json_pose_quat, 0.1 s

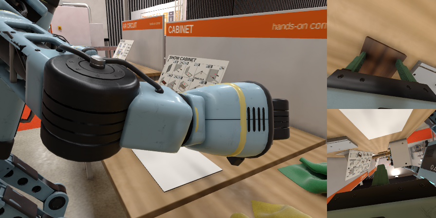R 480 -374 924, 3 94 -34, -100 3 -1, 0. L 387 327 788, 2 0 -100, 16 -99 0, 85. Base. Camera 137 -790 1139, 45 83 -33, 88 -48 1
{"right": {"position": [0.480, -0.374, 0.924], "rotation": [0.412, -0.572, 0.587, 0.397], "gripper": 0.000}, "left": {"position": [0.387, 0.327, 0.788], "rotation": [0.000, -0.997, -0.082, -0.012], "gripper": 0.085}, "base": [0.000, 0.000, 0.000]}

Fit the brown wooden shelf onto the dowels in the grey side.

{"right": {"position": [0.480, -0.373, 0.924], "rotation": [0.411, -0.572, 0.588, 0.397]}, "left": {"position": [0.381, 0.329, 0.777], "rotation": [0.002, -0.996, -0.087, -0.002], "gripper": 0.084}}
